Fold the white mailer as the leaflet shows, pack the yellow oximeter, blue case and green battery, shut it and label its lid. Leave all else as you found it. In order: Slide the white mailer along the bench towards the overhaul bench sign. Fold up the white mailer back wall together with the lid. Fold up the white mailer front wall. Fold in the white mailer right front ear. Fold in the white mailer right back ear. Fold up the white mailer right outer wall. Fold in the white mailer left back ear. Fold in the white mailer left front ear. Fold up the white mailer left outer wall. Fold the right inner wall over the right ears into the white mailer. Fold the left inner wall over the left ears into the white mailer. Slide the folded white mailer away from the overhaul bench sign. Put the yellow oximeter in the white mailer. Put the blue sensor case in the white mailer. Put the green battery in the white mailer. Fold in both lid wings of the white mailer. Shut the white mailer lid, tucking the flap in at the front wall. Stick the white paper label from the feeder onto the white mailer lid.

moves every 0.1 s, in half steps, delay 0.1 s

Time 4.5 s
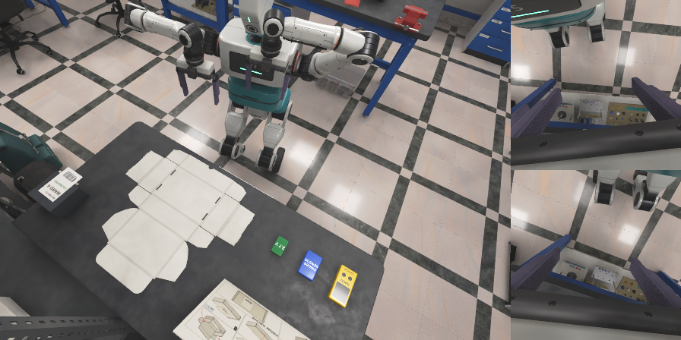C558 R456683444500600500595500468128e398628490 L522666436500600500595500468128e596612431

hold
R500496500 L500496500
R500486500e500486500 L500486500e500486500
R500472500e500470500 L500472500e500470500
R500460500e500460500 L500460500e500460500
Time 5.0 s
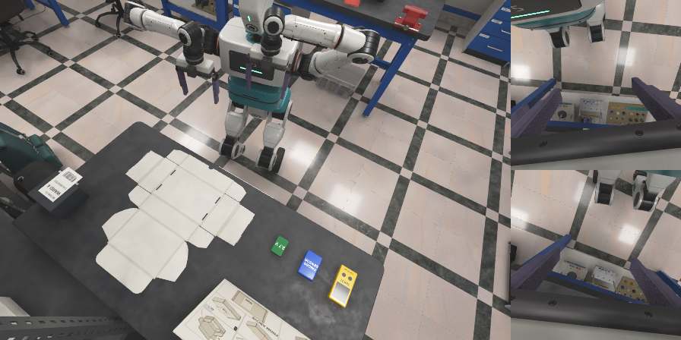C558 R456681444500600500595500468128e398627490 L522664436500600500595500468128e596611431

R500452500e502456500 L500452500e498458500
R500448500e502456500 L500448500e498456502
R500454500e500458500 L500454500e500458502
R500460500e500460500 L500460500e500460500
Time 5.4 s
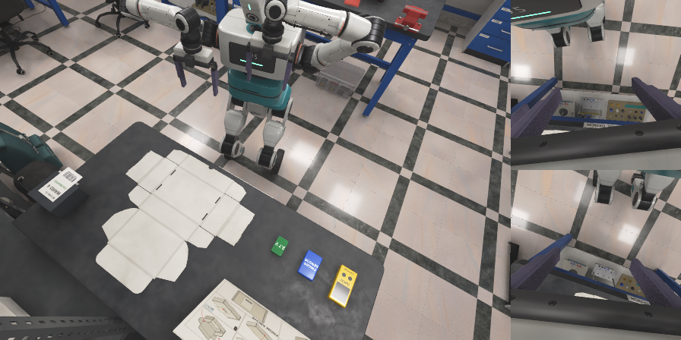C558 R456670444500600500595500468128e398618490 L522653436500600500595500468128e595601431

R500462500e500460500 L500462500e500460500
R500462500e500460500 L500462500e500460500
R500462500e500462500 L500462500e500460500
R500462500e500462500 L500462500e500462500
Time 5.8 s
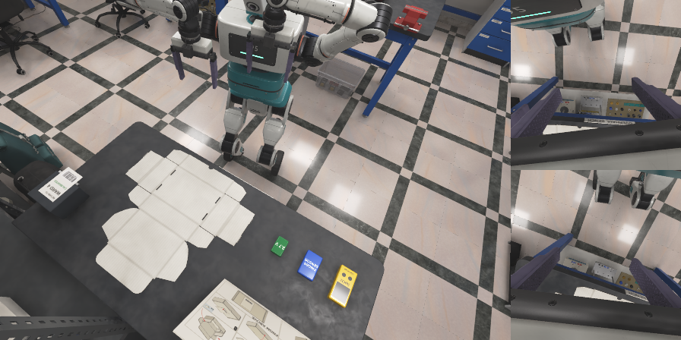C558 R456661444500600500595500468128e398607490 L522643436500600500595500468128e595590432

R500464500e500462500 L500464500e500462498
R500462500e500460500 L500462500e500460498
R500462500e500460500 L500462500e500458500
R500468500e498462500 L500468500e502460498
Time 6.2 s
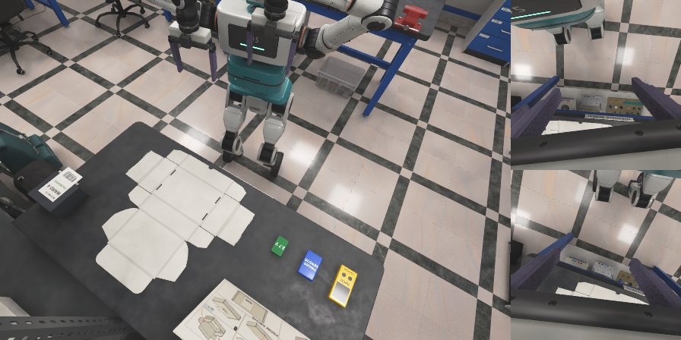C558 R456652444500600500595500468128e398598490 L522635436500600500595500468128e595581431

R500480500e498474500 L500480500e502472498
hold
R500500500
hold
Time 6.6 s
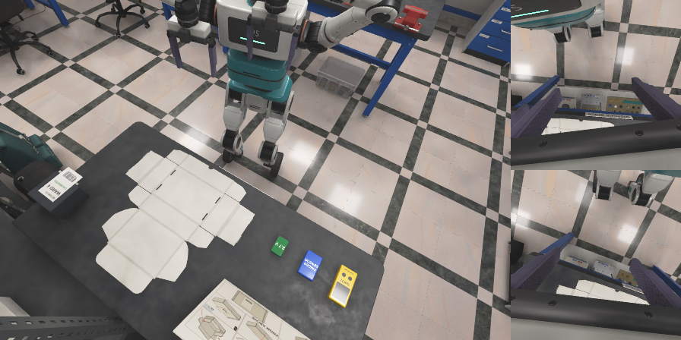C558 R456650444500600500595500468128e398595490 L522632436500600500595500468128e596578431

hold
hold
B501500502
B503500511
B506500525
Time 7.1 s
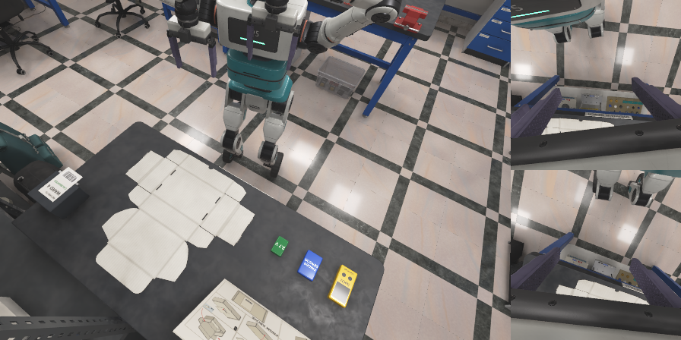C558 R456650443500600500595500469128e398595489 L522632436500600500595500469128e596578431

R502500498 B509500539
B513501551
L502500500 B515501561
B517501568
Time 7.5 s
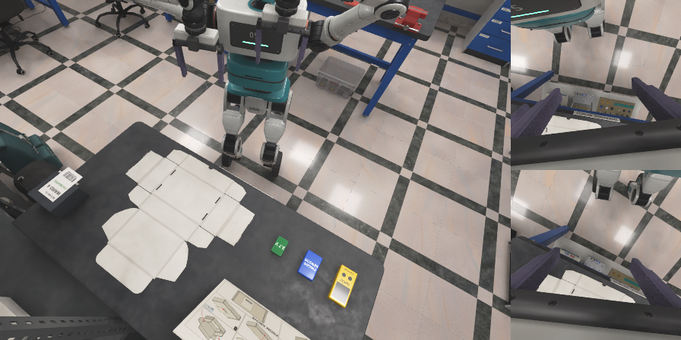C558 R467650429500600500599500484128e402595465 L533632432500600500599500484128e606578439

L502500500 B518501571
B518501571
B516501568
B515501562
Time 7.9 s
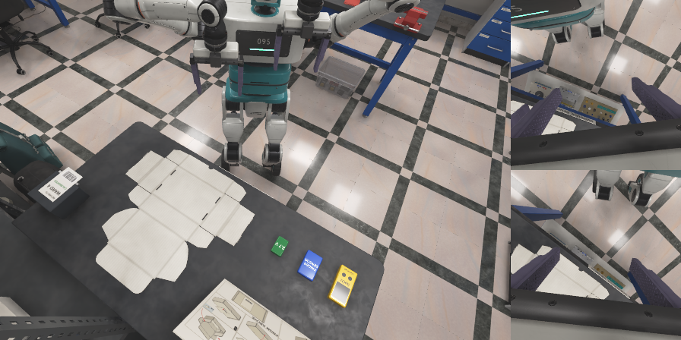C558 R484650412500600500600500505128e413595433 L548632429500600500600500506128e619578452

B513501553
B510501541
B507500528
B503500513
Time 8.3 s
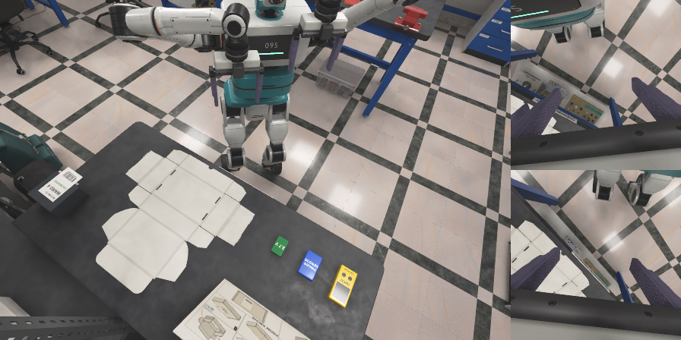C558 R497650403500600500598500519128e423595415 L558632429500600500598500519128e624578461

L496498500 B506500497
B518500479
B534499462
R498504492 B547498450
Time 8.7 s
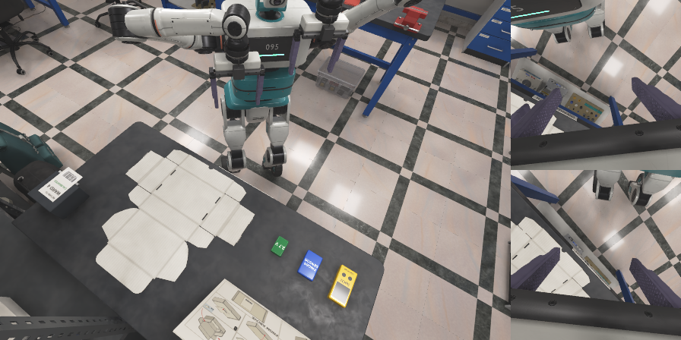C558 R493649398500600499599500513128e420594413 L555632420500600499599500513128e624578448

R496502494 B552497445
L498502498 B550497447
L498500502 B542498455
B529499468
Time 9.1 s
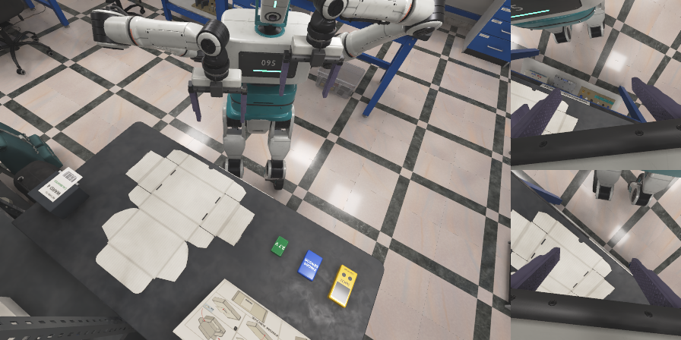C558 R480650381500600500600500497128e411595408 L545632392500600500600500497128e617578410

B512500485
R504498506 B500500491
B495500482
R500500502 B495500466
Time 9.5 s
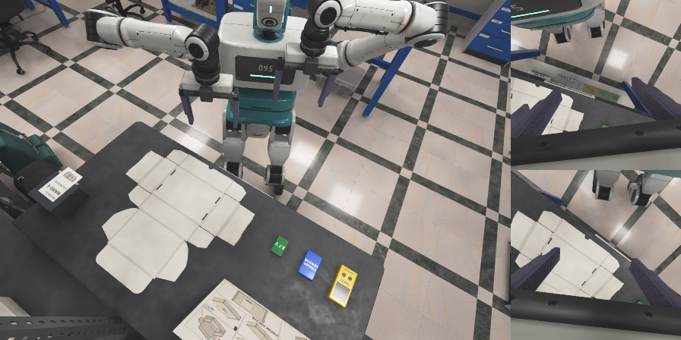C558 R477650380500600500600500493128e409595408 L542632389500600500600500493128e615578403

B495500452
R496500500 B495500441
B495501433
B494501430
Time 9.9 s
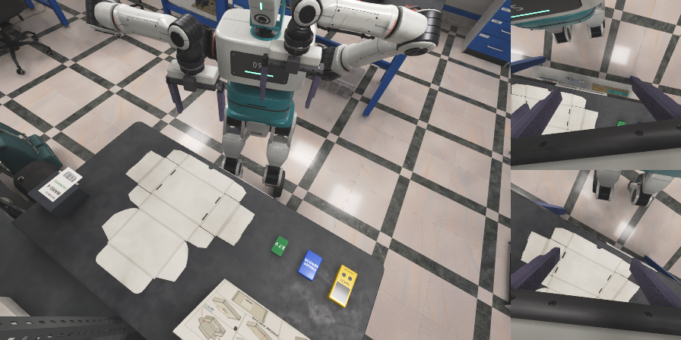C558 R462650392500600500597500475128e401595434 L529632389500600500597500475128e603578390

B494501430
B494500434
B494500441
B495500451
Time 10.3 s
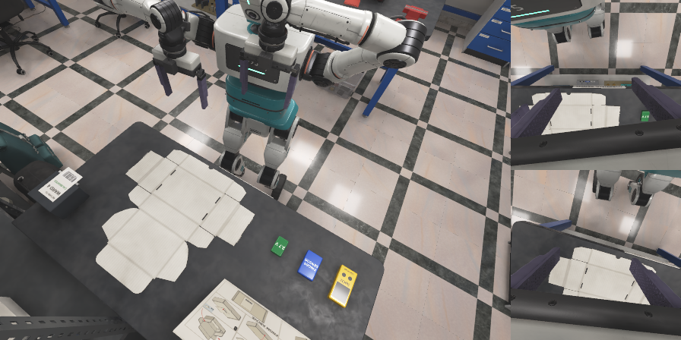C558 R450650408500600500590500456128e398595461 L514632391500600500590500456128e587578377

B497500464
B498500478
R500500496
R502500498 L502500500
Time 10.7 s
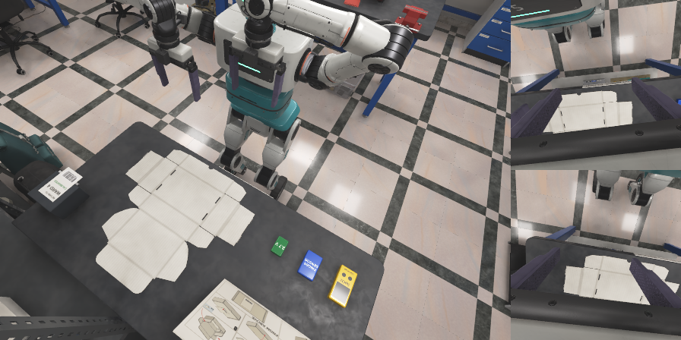C558 R446650415500600500586500449128e399595471 L509632393500600500586500449128e580578374

hold
hold
hold
R485522481500520486460 L467538477508476502484
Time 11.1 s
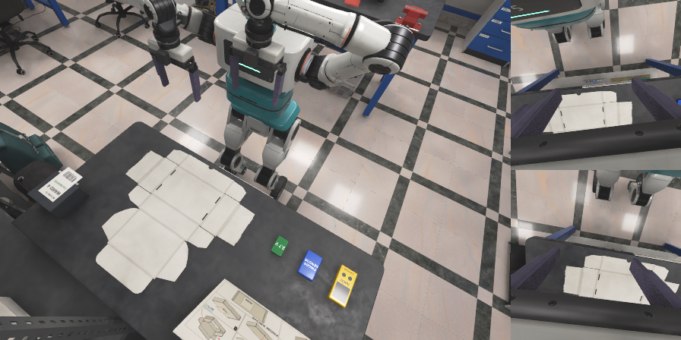C558 R446650414500600500586500450128e399595471 L509632393500600500586500450128e581578374

R471544461501538472460 L435578454516452505500
R462554451503546466460 L420596443518444503500e459528467
R464550451501546466460 L422592445516444505500e457528473
R465546455501546468460 L424590448516444507500e457534471
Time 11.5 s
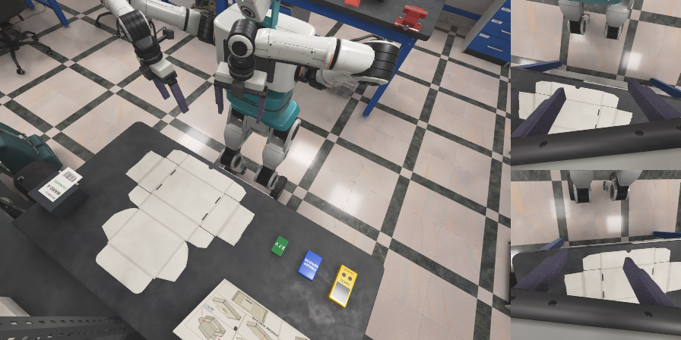C558 R440659406520598499567485428092e394603473 L496648384497599511598505482112e574582368

R465546453501546468460 L422590445516444507500e455540471
R464548449501546468460 L420592443516442507500e453542472
R462548451501546468460 L420590443516442507500
R462546451501546468460 L422590443516444507500
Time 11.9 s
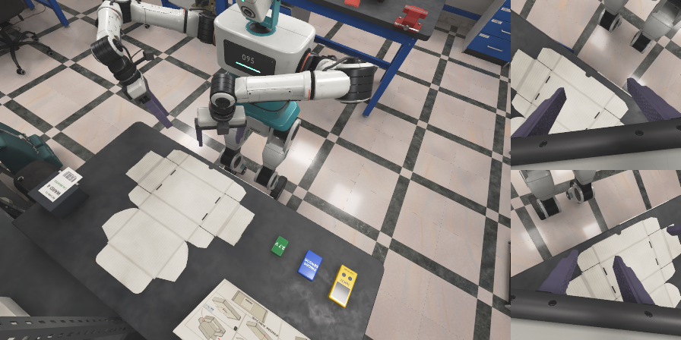C558 R431670394544589488528473408048e389616476 L477671370485597520595508531112e561594360

R462546449499546468460 L420590443516444507500
R462546447499546470460 L420590441518442507500
R460546449501546468460e496534504 L418590441518442507500e444560488
R460546449501546468477 L420590441516442505500e442564494
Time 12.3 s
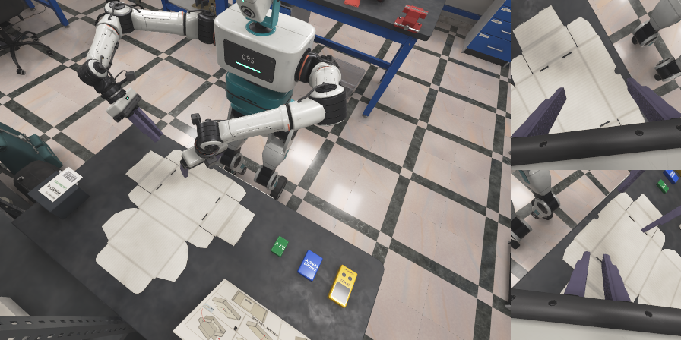C558 R424679384556578473493471404012e388623478 L462688359474593524577504564112e552604357

R458546449501546468500 L424582446514446504500e446570496
R458544447501546468500 L453550464508466504500e470544499
R456544447501546468500 L482516485e492514500
R456542449501546468500 Le502498500
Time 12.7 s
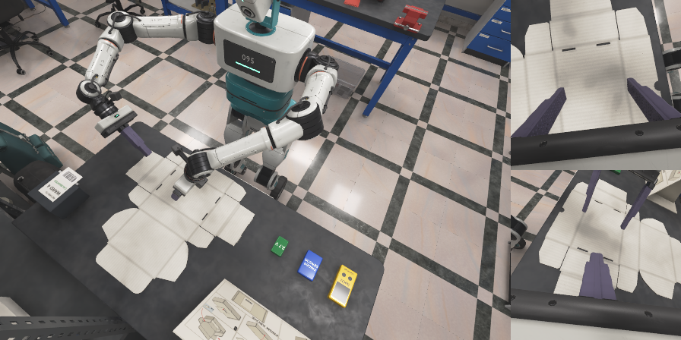C558 R415690372561564453454480413000e387631477 L449703350465591523553499585112e541617356

R454544448501546470500
R454546446501546470500
R458542451499544470500
R473526471499528482500
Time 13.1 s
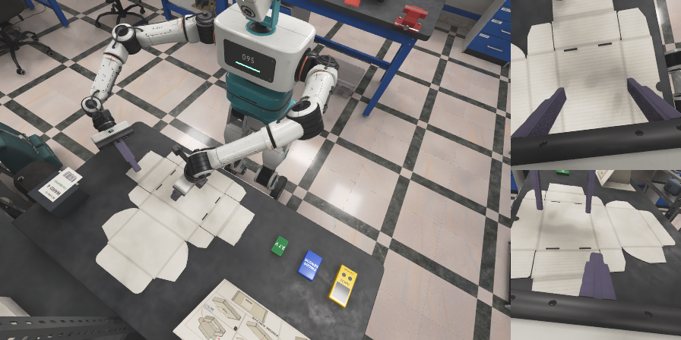C558 R403701360554548431422498438000e388644474 L449702350464591522553500585112e541617356

R490508490
R500498498500500500500
hold
hold
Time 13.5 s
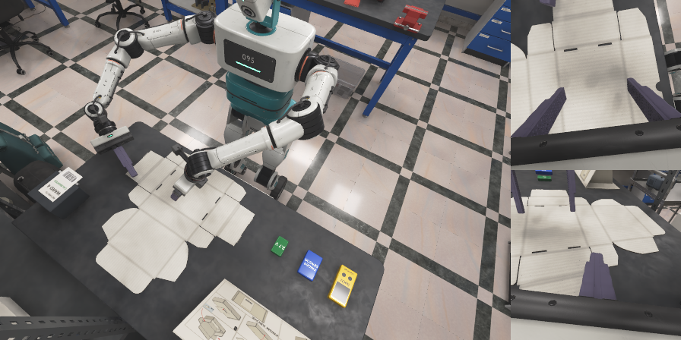C558 R402702358552547429419500441000e389645474 L449702350464591522553500585112e541617356

hold
hold
L500528500
L500554500
L500554500
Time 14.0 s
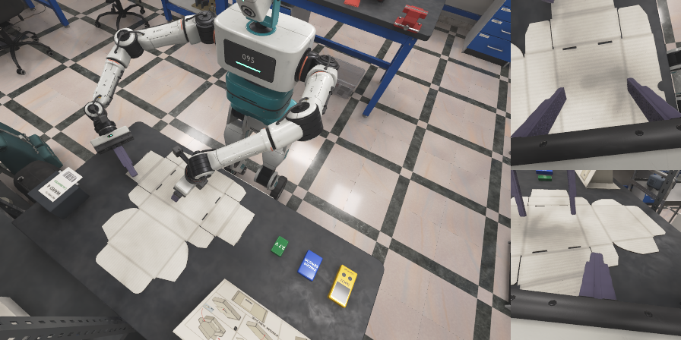C558 R402702358552547429419500441000e389645474 L449708350465591523553500585112e540621355

L500536500
R500500500 L500520500
L504520504
L515520523
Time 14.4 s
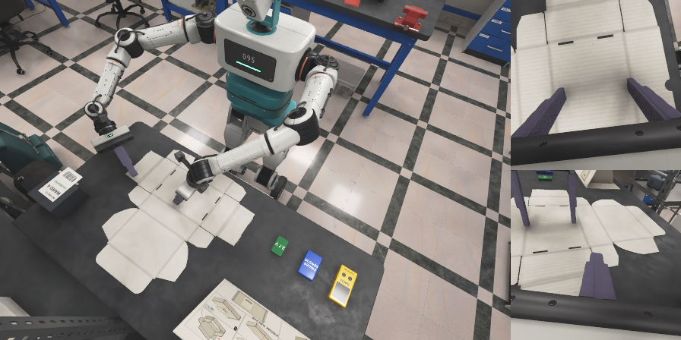C558 R402702359552547429419500441000e389645474 L449711350464590523553500585112e540623355

L531518545
L540520561e530466497
L540518563e524468499
L538518561e520470501
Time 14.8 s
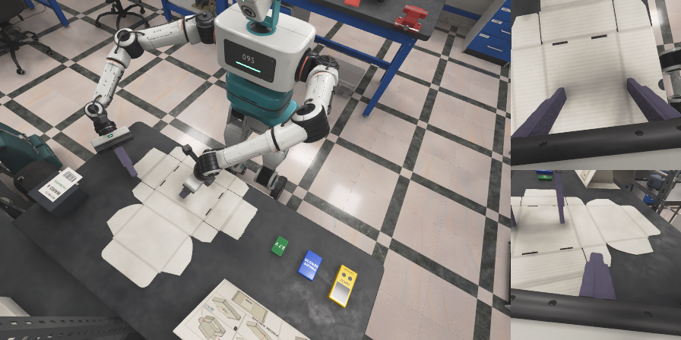C558 R402702358552547429420500441000e389645474 L455711360464590523553500585111e546616354

L540518561e516470503
L542518565e510468506
R500502500 L542518563e510466508
R500512500500502500500 L542516561e510474506
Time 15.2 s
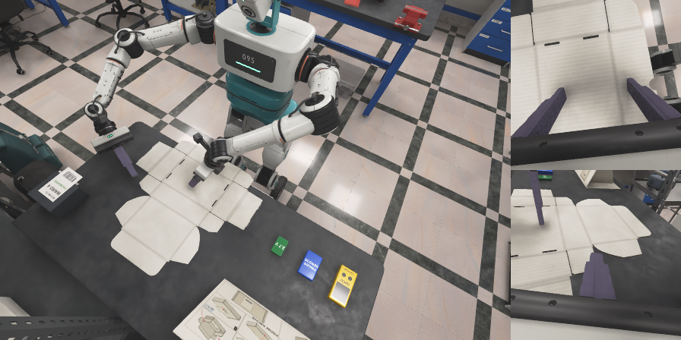C558 R402702358552547429420500441000e389645474 L462711371464590523553500585111e550609355

R500522500 L542516561e512484502
R500526500500502500500 L542516561500502498500e514490500
R498524500 L540514559e512498498
R498516500 L529514541e508504496
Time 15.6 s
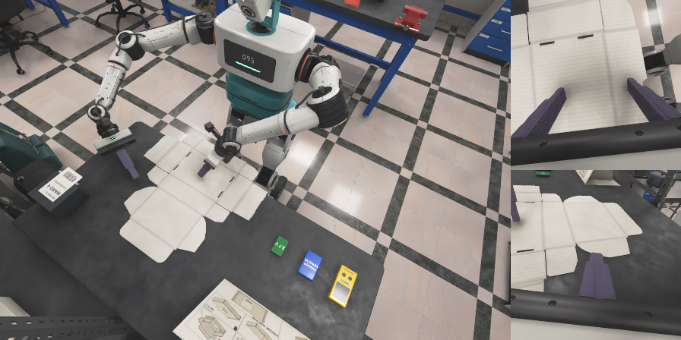C558 R402706359552547428419500442000e389647473 L468711381463590521553502585112e552606356

R500504500 L517514521504502496500
hold
hold
hold
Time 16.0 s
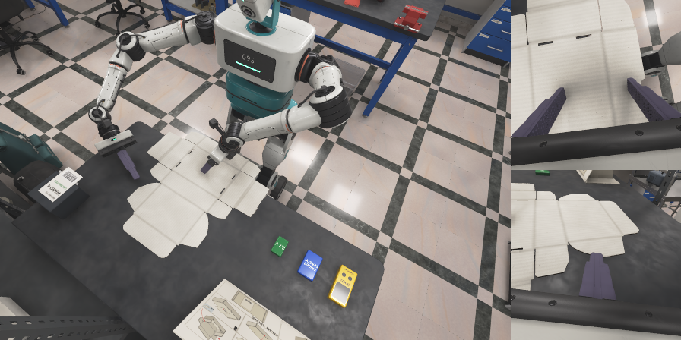C558 R402707359551547428419500442000e389648473 L471711384462590521554502584112e554605356

R492500504 L510512512
R488500508 L511512518502500498500e498508498
R490502506 L513514522e502510496
L513514520502502498500e502510496
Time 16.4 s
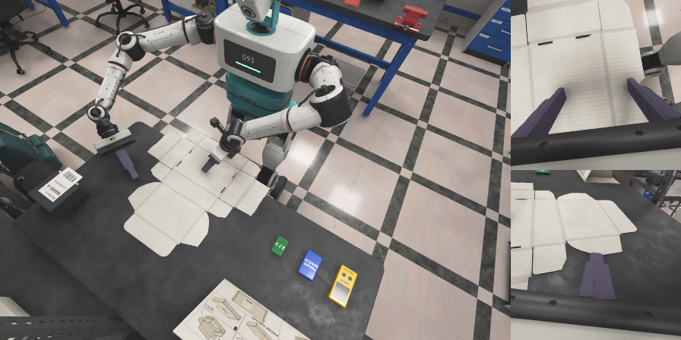C558 R400707360551547428419500442000e389648474 L471712386461590521553504585112e554605356

L512512514e500510496
Le498510496
R500500500 L508512508
hold
L506512506500500498500
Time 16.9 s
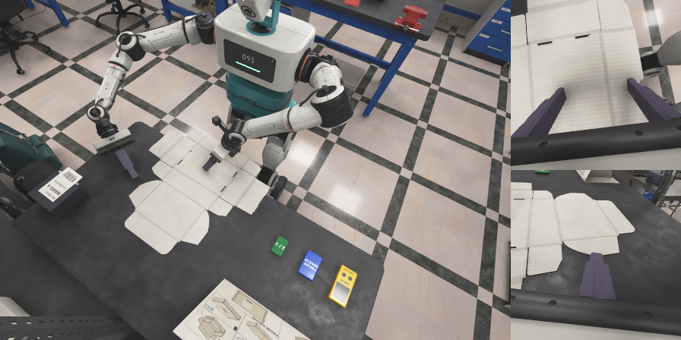C558 R400708360551547428419500442000e389648474 L472712387461590521554504584112e555605356

R496504498 L502508502490500502500e484482511
R492508498 L500504500480500507500e475468519
R494508498 L500504500478500511500
R496504498500502500500 L502506504482502511500
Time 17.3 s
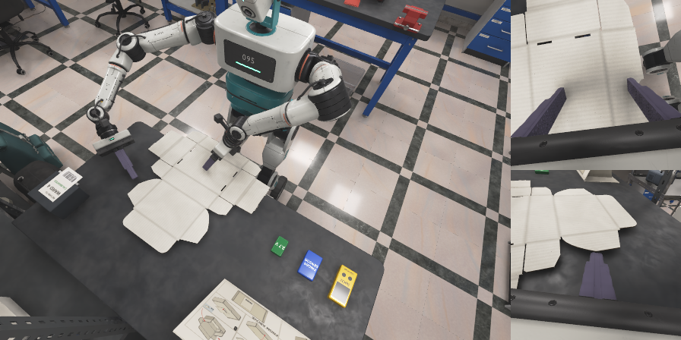C558 R399709360552547428419500442000e389649473 L472712387457590511553516583112e551599359

L504508506484502511500
R500502500 L502506502482500511500e531568467
R502502500 L500506500480500513500
R519502473 L498504500486500510500e519554481
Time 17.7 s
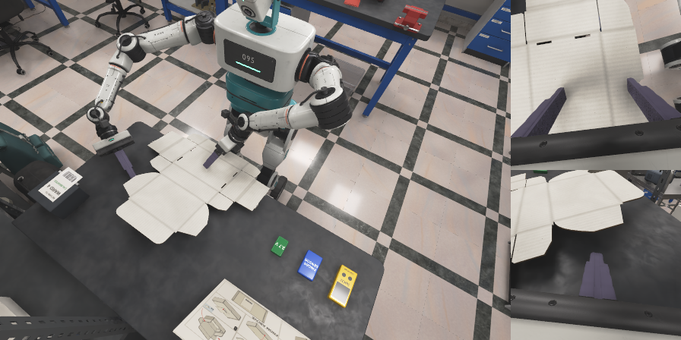C558 R399709359551547428418500442000e389649473 L472713387449586498551532580112e556612353

R544502435 L498502500494500504500
R561500414 Le508518494
R561500412 L500500498502500500500
R544498439 L502500498510500492500
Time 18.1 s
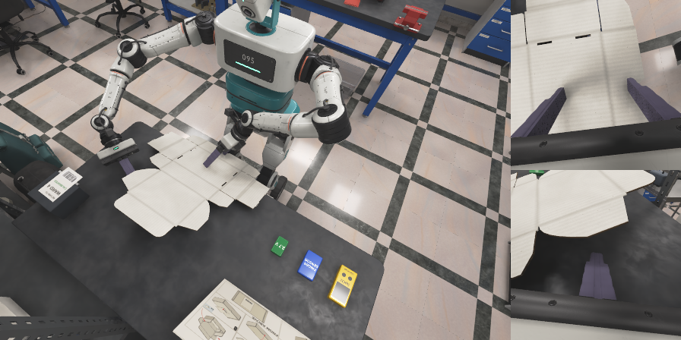C558 R409709345551547428418500442000e394651459 L472713387446584494550538578112e559617352

R519498475500500500500 L502500500521500485500
R500498498 L500498500527500481500e490456514
R504488506498496500500 L498498498531500481500e498482506
R510472510498490500500 L496502496531500481500e506524492
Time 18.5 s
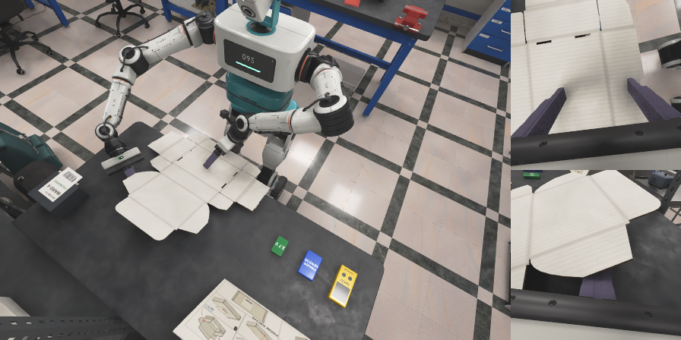C558 R413709340552547428419500442000e395650457 L472712387456589508553519582112e557609354

R516458515498486498500 L496508496529500481500
R525444527496480496500 L498512500525500485500
R539432541494472494500e487468518 L498516500520500497500
R550430554494466494500 L502518504527500517500
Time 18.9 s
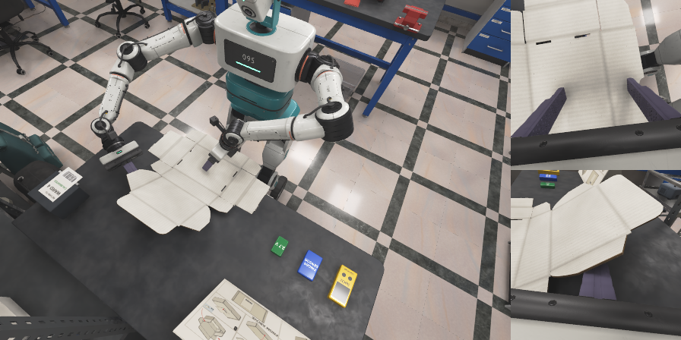C558 R418698345561544434427500432000e393645460 L472711387465590524554498584111e560616352

R560438560496466494500 L504520504537500533500
R566452560496472494500 L504524504543498541500
R568464558498480494500 L504528500543496541500
R562474554500488496500 L502532486539496537500
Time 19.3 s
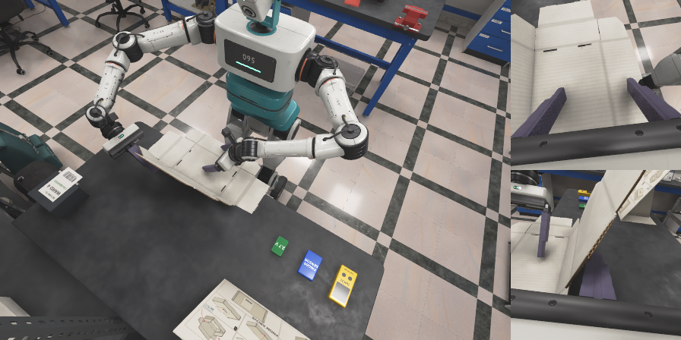C558 R431685358576539448443499418000e390641467 L471710386439567542554496584112e584641351

R558482554500496500500 L515536476535498529500
R558494562502500502500e488484560 L549536478529498517500
R558506568e490484562 L573536482524498505500
R552524572502498500500 L573536484516500493500
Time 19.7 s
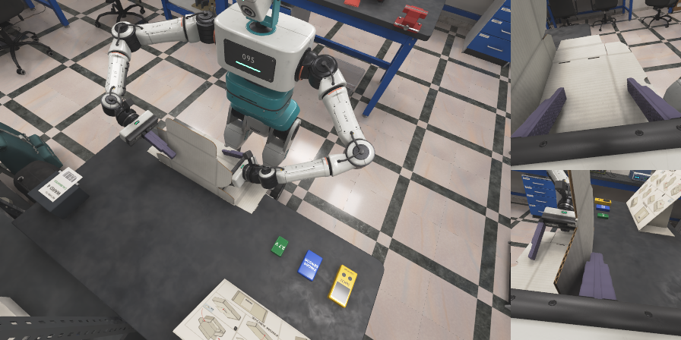C558 R444682372577539450445499416000e387638480 L476709380422538550554499584112e600659361

R546536568502498500500 L558536486
R538540557502498500500 L536536493
R529540543
R513524522502498500500
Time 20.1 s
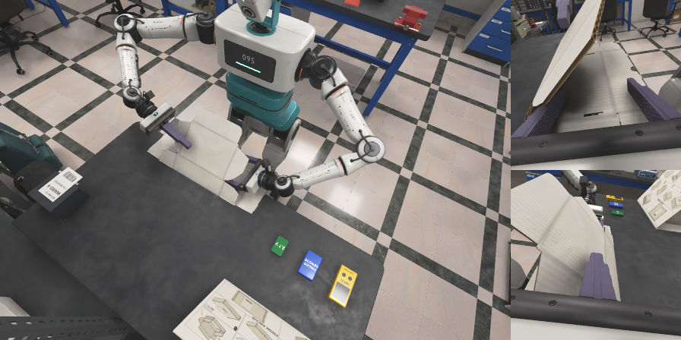C558 R453688384577540450446500416000e387639488 L485709378422535551554499584112e605658363

R498502498
R473470459502498500500
R444452426500500498500
R419462417e502488438
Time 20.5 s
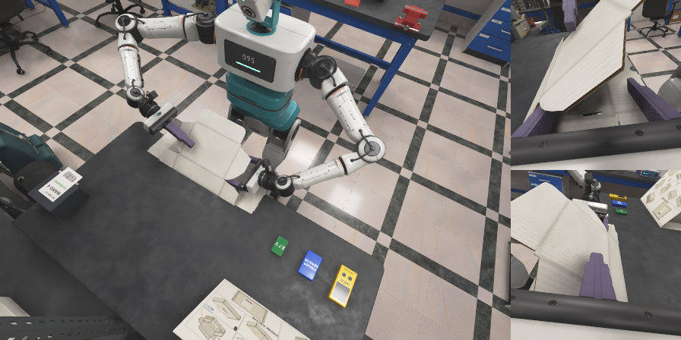C558 R450686382577540450446500416000e387639485 L485709378422535551555499584112e605658363

R398482429500500498500
R383500452498500498500
R381516482
R387526516
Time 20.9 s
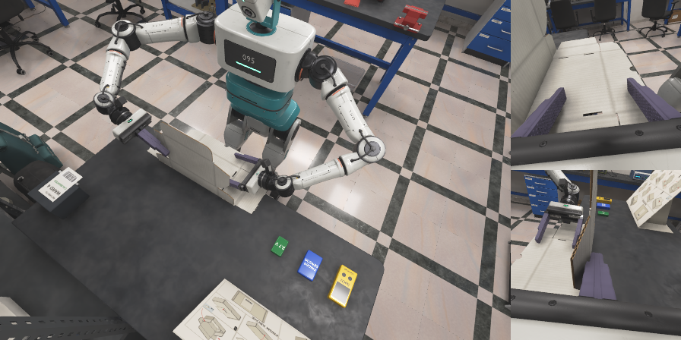C558 R431683370578538451446500416000e388640475 L485709378422535552555499584112e604658363

R407528535502502502500
R449518524e500516512
R486508506e502524508
Re504532506
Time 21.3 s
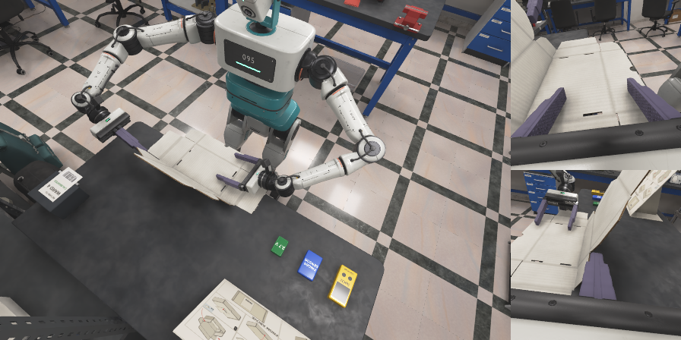C558 R412687375578539450446500416000e388645476 L485709378422536552555498584112e604658363

R498502496500500500500e506536504
Re508536504
Re508534502
R500502496e510534502
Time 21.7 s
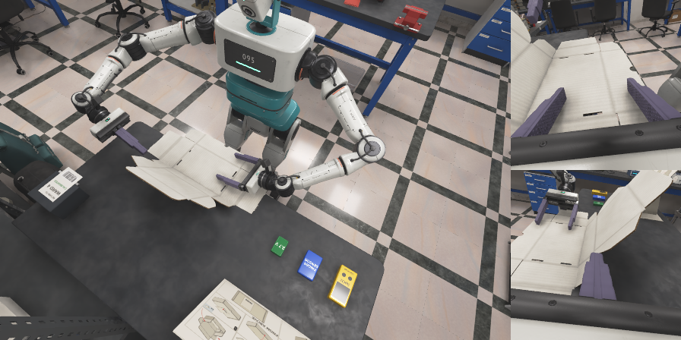C558 R412687375578539450446500416000e390653477 L485709378422536552555498584112e604658363

Re510534498
Re512534496
Re514536494
Re514536492
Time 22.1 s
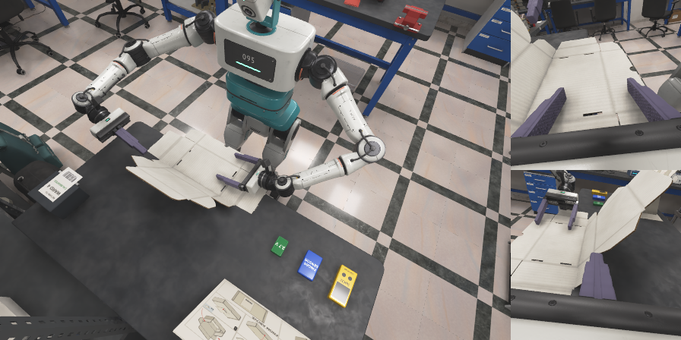C558 R412687375578539450446500416000e392660476 L485709378422536552555498584112e604658363

Re516536493
Re518536489
Re520536487
Re523536485
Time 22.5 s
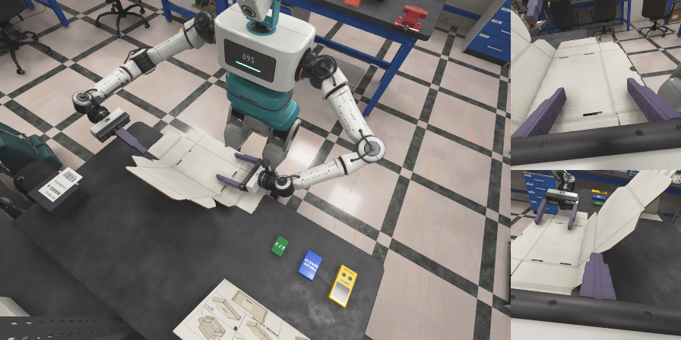C558 R412687375578539450446500416000e396668473 L485709378422536552555498584112e604658363

Re523534481
Re525532479
Re527530475
Re529528473
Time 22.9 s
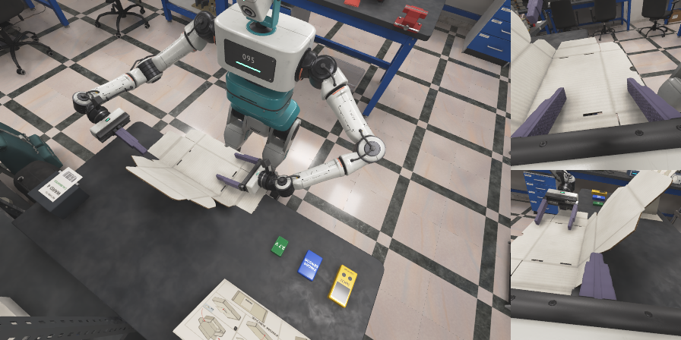C558 R412687375578539450446500416000e402675469 L485709378422536552555498584112e604658363

Re529526471
R500504498e529526471 L510536502509498484460
R493516534e513524522 L506520502505498480460
R487530584502504502500e491522594 L498496500499500474460
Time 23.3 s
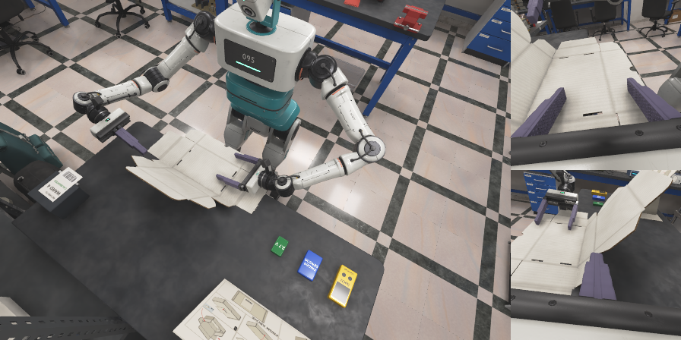C558 R412688376578538450446500416000e407681467 L485709378422536551554499584108e605657363

R506534612500508500500e500532640 L474484503489502468460
R544532613496508496500 L444478504477502463460
R567532608496508494500 L428484500469502457460
R571532606496510494500 L418490497467500455460
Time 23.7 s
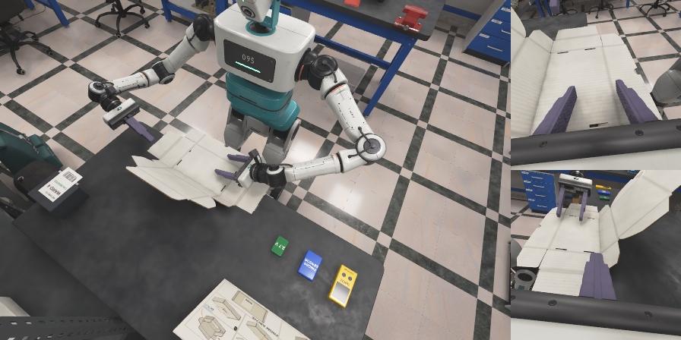C558 R415694396575538446442500419000e409687491 L479707378431555547555497584072e597648356

R571532606494510492500e586528629 L414500501467498459460
R571532606494510492500e604522617 L414508511471498463460e338420493
R565542592492518492500e629518604 L423518520479500473468e358448509
R556558572488530490500 L437526522487500484500e393478517
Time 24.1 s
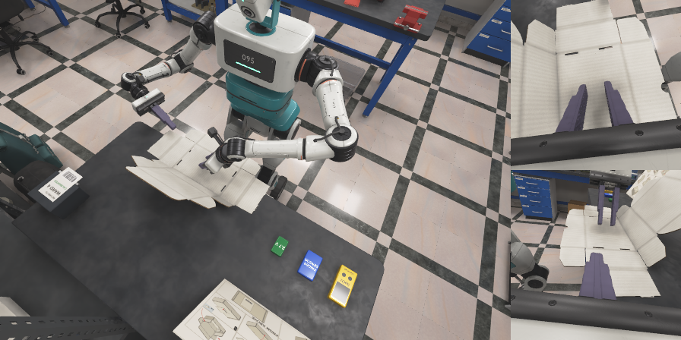C558 R431701420571533438435499424000e427693520 L461707379453583531554499584032e564630349

R543574539486542486500 L463534517494498492500
R526584511484550485500 L488536508
R512562498488538490500 L498528502500500500500
R504528496496516496500
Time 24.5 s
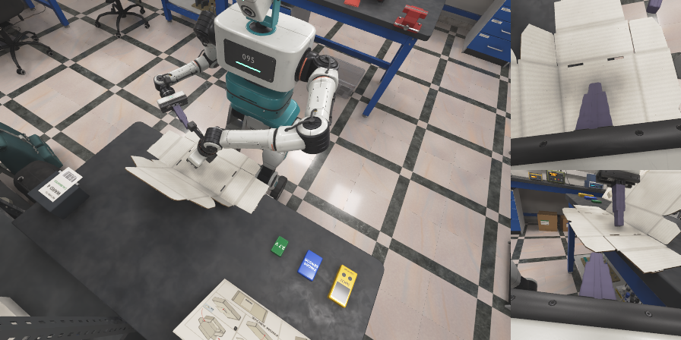C558 R440718430548518414413500451000e468696533 L452711382459588525554501584000e549627352

R498508496
L502528502
hold
hold
